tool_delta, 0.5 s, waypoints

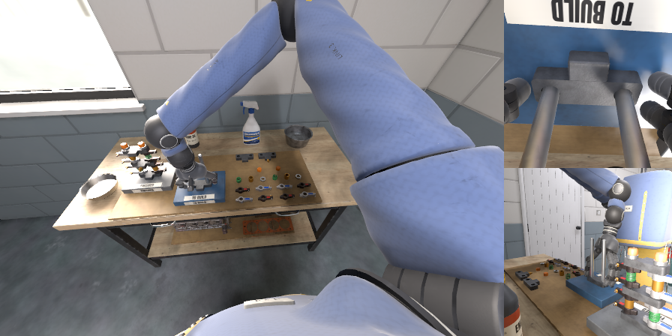R -237 587 486, -5 94 35, -100 -1 -9, 107, tips 0 -65 177, 15 65 179, -15 63 178. Base. Head -15 45. Camera 656, 0 72 70, 100 0 0

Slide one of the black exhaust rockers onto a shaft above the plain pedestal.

R518491457501500500478t500512500i500490500m500489500 B500500500
